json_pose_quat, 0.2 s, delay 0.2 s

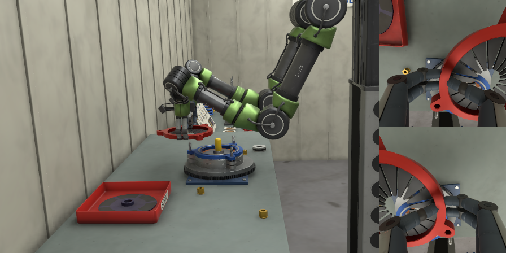R 551 -85 154, 1 4 -100, -1 -100 -4, 8, tips 0 -15 128, 12 10 130, -12 10 130. L 553 91 154, 1 -4 -100, -1 -100 4, 8, tips 0 14 128, 12 -10 130, -12 -11 130. Base. Camera 301 1611 519, 15 -97 -20, -99 -14 -6
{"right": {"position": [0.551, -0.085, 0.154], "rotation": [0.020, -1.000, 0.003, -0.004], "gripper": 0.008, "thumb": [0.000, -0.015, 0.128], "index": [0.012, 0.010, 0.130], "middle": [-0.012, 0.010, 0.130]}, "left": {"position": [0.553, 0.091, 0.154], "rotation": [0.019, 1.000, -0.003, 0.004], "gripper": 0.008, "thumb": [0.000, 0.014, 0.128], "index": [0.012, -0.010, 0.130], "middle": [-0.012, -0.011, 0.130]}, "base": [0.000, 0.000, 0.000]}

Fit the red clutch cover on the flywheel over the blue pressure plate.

{"right": {"position": [0.449, -0.085, 0.151], "rotation": [0.025, -1.000, 0.002, 0.000], "gripper": 0.000, "thumb": [0.000, 0.004, 0.115], "index": [0.012, -0.006, 0.120], "middle": [-0.012, -0.007, 0.119]}, "left": {"position": [0.450, 0.090, 0.152], "rotation": [0.024, 1.000, 0.002, 0.000], "gripper": 0.000, "thumb": [0.000, -0.005, 0.114], "index": [0.012, 0.007, 0.119], "middle": [-0.012, 0.006, 0.120]}}
